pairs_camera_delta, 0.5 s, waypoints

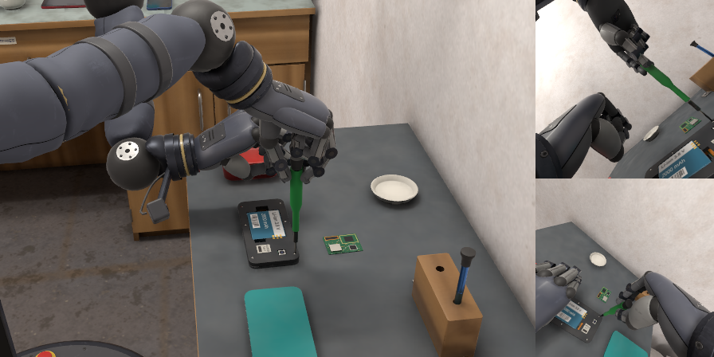R 36 -10 858, 3 82 57, 98 -15 16, 6, tips 15 34 124, 24 54 126, 6 56 125, -10 43 56, -22 42 51. L 35 -23 984, 85 30 43, -50 68 53, 0, tips 21 -44 80, 18 -48 125, 6 -43 74, -10 -40 67, -22 -39 60. Base. Camera 1489, -1 -83 -56

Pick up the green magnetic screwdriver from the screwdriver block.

R: position x=+0 y=+4 z=+2 rotation rx=+0.0 ry=-6.5 rz=-4.1 grip=-6 thumb thumb_x=+1 thumb_y=+14 thumb_z=-4 index index_x=-2 index_y=-9 index_z=-4 middle middle_x=+0 middle_y=-5 middle_z=-2 ring ring_x=+0 ring_y=-1 ring_z=+0 little little_x=+0 little_y=+0 little_z=+0 | L: position x=+1 y=+0 z=+0 thumb thumb_x=+0 thumb_y=+0 thumb_z=-1 index index_x=+0 index_y=+0 index_z=+0 middle middle_x=+0 middle_y=+0 middle_z=+0 ring ring_x=+0 ring_y=+0 ring_z=+0 little little_x=+0 little_y=+0 little_z=+0 | base forward=+0 left=+0 turn_left=+0.0
